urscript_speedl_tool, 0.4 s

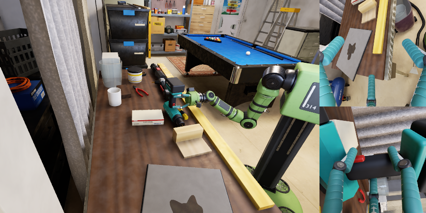R 98 476 851, -95 -3 -32, 16 -90 -39, 61. L 566 300 303, -64 49 59, 75 22 63, 102. Camera 581, 3 52 85, 100 -5 0

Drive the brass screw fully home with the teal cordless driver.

speedl(in_tool([0.015, 0.007, 0.002, 0.00, 0.00, 0.00]), a=5) # right
rq_move(126) # right
speedl(in_tool([0.000, 0.000, 0.000, 0.00, 0.00, 0.00]), a=5) # left
rq_move(0) # left
